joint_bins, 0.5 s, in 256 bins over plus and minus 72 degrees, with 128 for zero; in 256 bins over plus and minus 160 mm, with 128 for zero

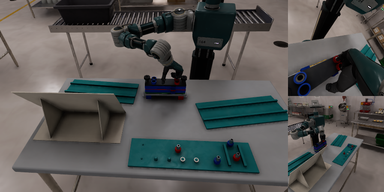R joints 74 61 -72 122 114 -91 -76, 346 -151 127, 9 -9 -99, -73 67 -12, 51, tips 15 1 124, 16 91 126, 6 43 75, -10 41 66, -22 39 60. Torso joints 700. Base. Camera 1182 -18 751, -71 -24 -66, -29 96 -4

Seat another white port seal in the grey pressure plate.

128 129 128 130 128 129 129 140 128 128 128 128 129 128 128 128 128 128 128 128 128 128 128 128 128 128 128
